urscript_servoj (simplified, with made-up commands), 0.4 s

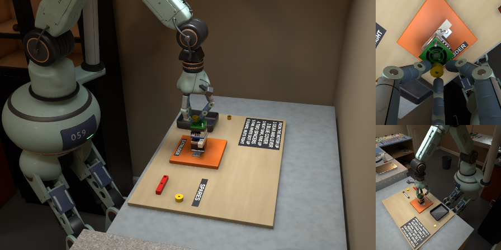R joints -18 23 106 -5 43 164, 436 144 135, 0 -1 -100, -80 -60 1, 27, tips 0 -21 147, 19 11 146, -19 11 147. Torso joints 251. Base. Camera 1110 -698 717, -56 67 -49, 78 63 -3
servoj([-0.3134, 0.3982, 1.8462, -0.0814, 0.7525, 2.8693])
rq_move(206)
set_thumb([0.000, -0.021, 0.147])
set_index([0.019, 0.011, 0.146])
set_middle([-0.019, 0.011, 0.147])
set_torso([0.251])
set_base([0.000, 0.000, 0.0000])

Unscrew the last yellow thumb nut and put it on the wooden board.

servoj([-0.3145, 0.3966, 1.8485, -0.0845, 0.7491, 2.8497])
rq_move(224)
set_thumb([0.000, -0.015, 0.147])
set_index([0.015, 0.009, 0.147])
set_middle([-0.014, 0.008, 0.147])
